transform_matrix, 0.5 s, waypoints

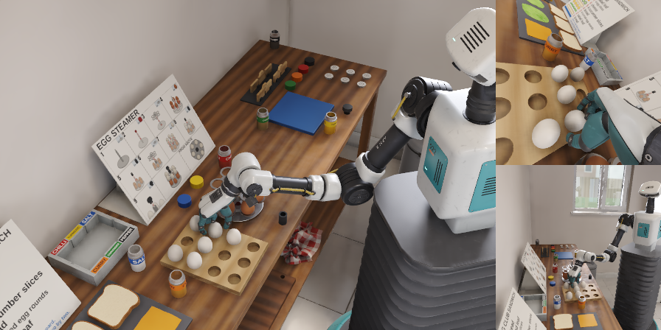R 562 -266 41, 0 0 -100, 99 11 0, 33, tips 15 14 124, 15 80 125, 6 44 74, -10 40 66, -22 39 60. Base. Camera 684 818 1268, -15 -73 -67, -98 21 -1
matrix: -0.111 0.994 0.002 0.562 0.994 0.111 0.000 -0.266 -0.001 0.002 -1.000 0.041; gripper: 0.033; thumb: 0.015 0.014 0.124; index: 0.015 0.080 0.125; middle: 0.006 0.044 0.074; ring: -0.010 0.040 0.066; little: -0.022 0.039 0.060
base: 0.000 0.000 0.000

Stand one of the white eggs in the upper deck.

matrix: -0.111 0.994 0.002 0.562 0.994 0.111 0.000 -0.267 -0.001 0.002 -1.000 0.042; gripper: 0.021; thumb: 0.015 0.023 0.124; index: 0.015 0.073 0.125; middle: 0.006 0.044 0.073; little: -0.021 0.039 0.060
